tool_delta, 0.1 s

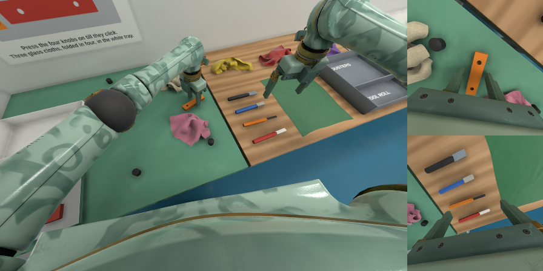R 273 341 350, 0 100 0, 99 0 17, 110. L -42 459 427, 0 100 1, 65 0 -76, 48. Base. Head -10 62. Camera 1283, 0 88 47, 100 0 0

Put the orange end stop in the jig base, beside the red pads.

R500500500 L501500509500500500500 B500500500
